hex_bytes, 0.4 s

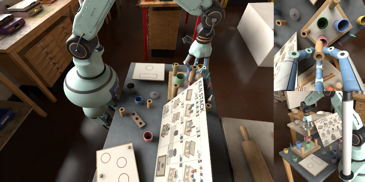R 246 478 534, -1 100 0, 99 1 10, 24, tips 0 -21 146, 17 9 146, -17 9 146. Base. Camera 705, -7 76 65, 100 9 0

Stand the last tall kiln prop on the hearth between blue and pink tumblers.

9BBB479DF7FE800770EF1800800800800800800800800800800800800
